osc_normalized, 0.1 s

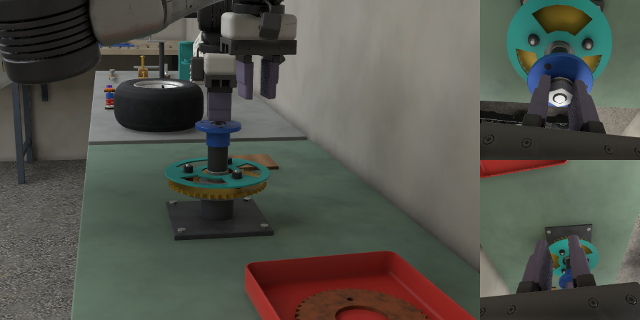R 504 -334 271, 0 0 -100, -97 -24 0, 23. L 458 -140 199, 0 0 -100, 3 -100 0, 25. Base. Camera 419 -1238 418, 7 96 -27, 100 -6 3

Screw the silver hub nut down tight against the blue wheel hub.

[0.000, 0.000, 0.000, 0.000, 0.000, 0.000, 0.52, 0.000, 0.000, 0.000, 0.000, 0.000, -0.325, 0.68, 0.000, 0.000, 0.000]
